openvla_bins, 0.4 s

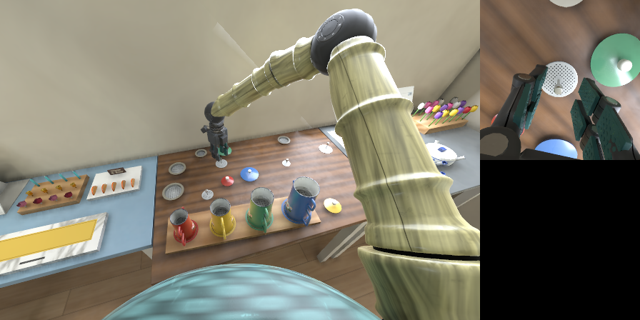R -101 -32 900, 0 70 71, 68 -53 51, 42. Base. Camera 1489, 0 -70 -71

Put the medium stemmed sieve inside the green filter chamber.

127 138 138 128 128 128 64 128 128 128
